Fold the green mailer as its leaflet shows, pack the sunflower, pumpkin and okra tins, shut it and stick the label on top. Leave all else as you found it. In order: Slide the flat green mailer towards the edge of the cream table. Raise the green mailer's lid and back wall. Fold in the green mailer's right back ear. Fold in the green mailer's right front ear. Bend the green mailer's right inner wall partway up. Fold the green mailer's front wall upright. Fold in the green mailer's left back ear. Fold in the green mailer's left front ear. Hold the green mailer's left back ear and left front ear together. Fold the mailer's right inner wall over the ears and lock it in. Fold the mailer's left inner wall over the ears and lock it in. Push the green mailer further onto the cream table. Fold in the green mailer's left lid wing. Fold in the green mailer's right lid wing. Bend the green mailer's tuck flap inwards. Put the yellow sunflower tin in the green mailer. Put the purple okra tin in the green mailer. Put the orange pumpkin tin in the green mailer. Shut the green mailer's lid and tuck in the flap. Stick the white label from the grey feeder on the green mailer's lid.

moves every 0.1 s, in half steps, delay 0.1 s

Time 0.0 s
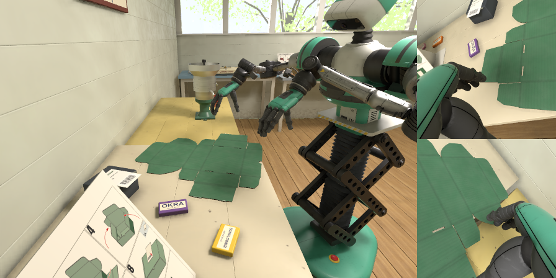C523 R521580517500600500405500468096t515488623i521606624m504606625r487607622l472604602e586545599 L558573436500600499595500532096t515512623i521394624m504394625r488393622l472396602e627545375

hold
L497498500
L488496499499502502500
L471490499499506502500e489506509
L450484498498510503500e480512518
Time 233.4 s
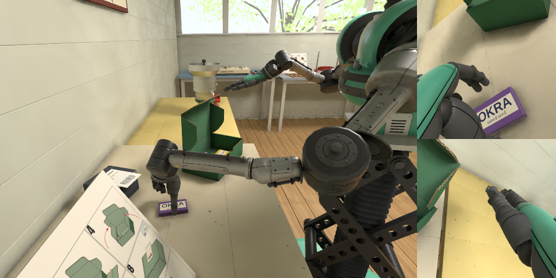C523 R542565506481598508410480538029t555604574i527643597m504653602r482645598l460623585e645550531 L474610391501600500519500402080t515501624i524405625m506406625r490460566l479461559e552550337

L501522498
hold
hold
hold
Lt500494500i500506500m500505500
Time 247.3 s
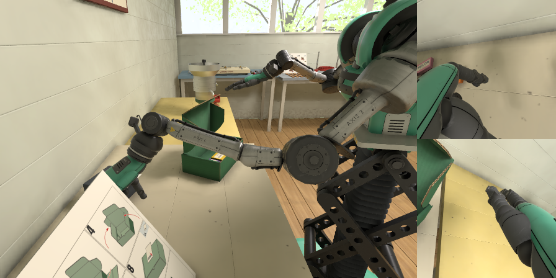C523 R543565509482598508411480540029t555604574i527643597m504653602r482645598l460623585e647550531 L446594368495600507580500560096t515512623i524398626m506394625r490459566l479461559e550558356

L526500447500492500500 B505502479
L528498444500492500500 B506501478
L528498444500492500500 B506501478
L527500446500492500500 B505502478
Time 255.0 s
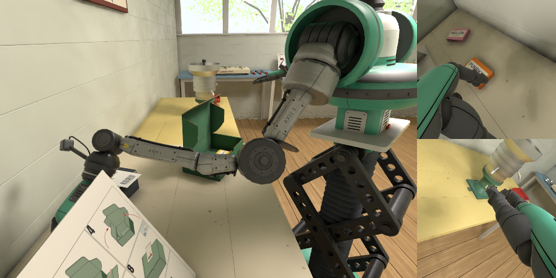C523 R576565541487598516437480575029t555604574i527643597m504653602r482645598l460623585e679550515 L426601347484599505526500597096t515512623i524398626m506394625r490459566l479461559e526561362

L493502493
hold
hold
hold
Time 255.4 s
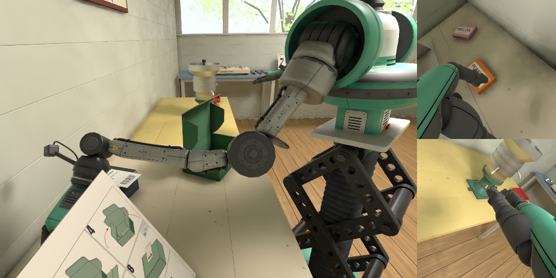C523 R576565541487598516437480575029t555604574i527643597m504653602r482645598l460623585e679550515 L423602344483598503517500598096t515512623i524398626m506394625r490459566l479461559e522559364

hold
Le499506512
Le498514530
Le498518548
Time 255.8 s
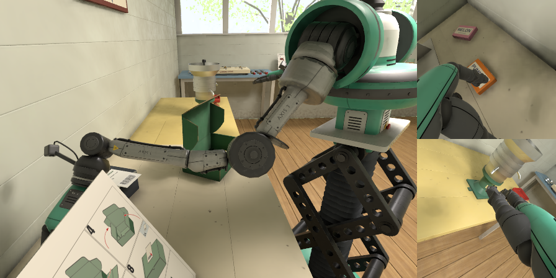C523 R576565540487598516437480575029t555604574i527643597m504653602r482645598l460623585e679550515 L423602344483598503518500598096t515512623i524398626m506394625r490459566l479461559e522560365

L500500503e496518554
Le495512551
hold
L500500500
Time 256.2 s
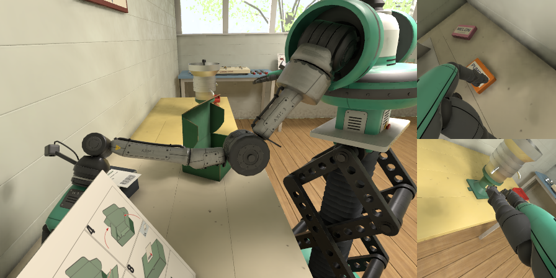C523 R576565541487598516437480575029t555604574i527643597m504653602r482645598l460623585e679550515 L423602344483598504518499598096t515512623i524398626m506394625r490459566l479461559e522563375

hold
hold
hold
L498502472500492500500
L497508443500486500500
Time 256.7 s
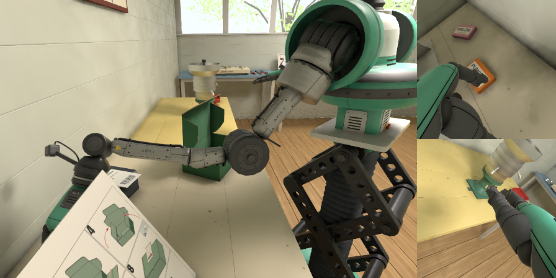C523 R576565541487598516437480575029t555604574i527643597m504653602r482645598l460623585e679550515 L423602344482598503517500598096t515512623i524398626m506394625r490459566l479461559e522563376

L497508429500484500500
L497510429500484500500
L496508430500484500500
L495508432500484500500
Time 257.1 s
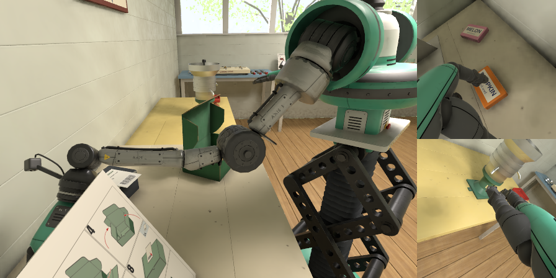C523 R576565540487598516437480575029t555604574i527643597m504653602r482645598l460623585e679550515 L423604331483598502507500600096t515512623i524398626m506394625r490459566l479461559e517558372

L496508433500484500500
L497508436498484499500
L498504459498490499500
hold
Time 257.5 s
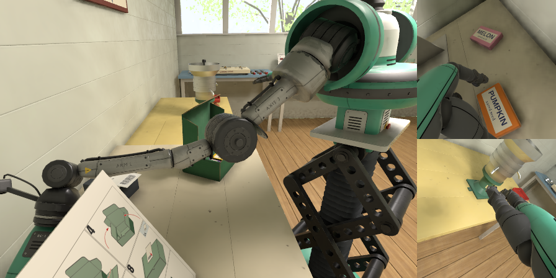C523 R576565541487598516437480575029t555604574i527643597m504653602r482645598l460623585e679550515 L422606317483599500495499600096t515512623i524398626m506394625r490459566l479461559e511549367

hold
hold
hold
hold
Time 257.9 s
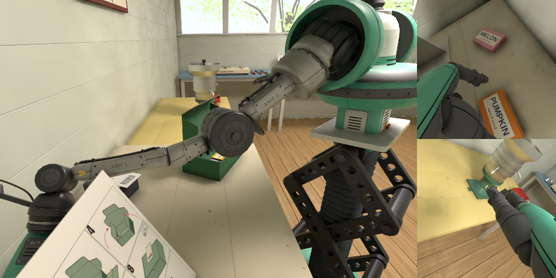C523 R576565541487598516437480575029t555604574i527643597m504653602r482645598l460623585e679550515 L422606315483599499493500600096t515512623i524398626m506394625r490459566l479461559e509547367

L500510500
L502520501
L502526501
L500526500
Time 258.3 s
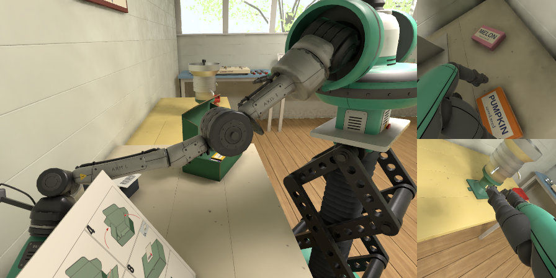C523 R576565541487598516437480575029t555604574i527643597m504653602r482645598l460623585e679550515 L422608315483599499494500600096t515512623i524398626m506394625r490459566l479461559e509546367

L500524500
L502522501
L502514501
L500506500
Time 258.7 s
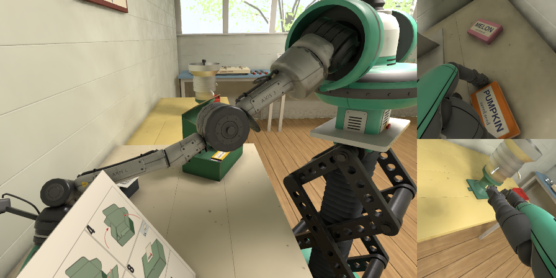C523 R576565541487598516437480575029t555604574i527643597m504653602r482645598l460623585e679550515 L422614315483599499494500600096t515512623i524398626m506394625r490459566l479461559e507544367

hold
hold
Lt500498501i500501500m500503500
L500500500t500496501i500502500m500505500
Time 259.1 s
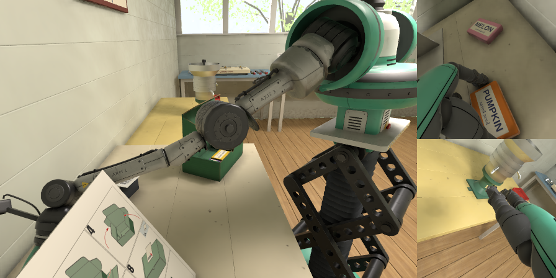C523 R576565541487598516437480575029t555604574i527643597m504653602r482645598l460623585e679550515 L422614315483599499493500600096t515512623i524398626m506394625r490459566l479461559e507543367

Lt500495501m500505500
Lt500493501m500506501
Lm500506500
Lt500499500
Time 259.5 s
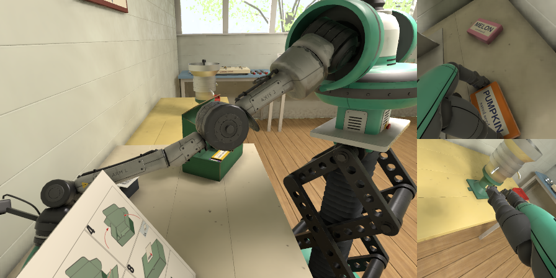C523 R576565541487598516437480575029t555604574i527643597m504653602r482645598l460623585e679550515 L422614315483599499494500600090t515507624i523404627m506399625r490459566l479461559e507543367

Lt500502500i501492498m500505500
Lm500506500
hold
Lm500505500
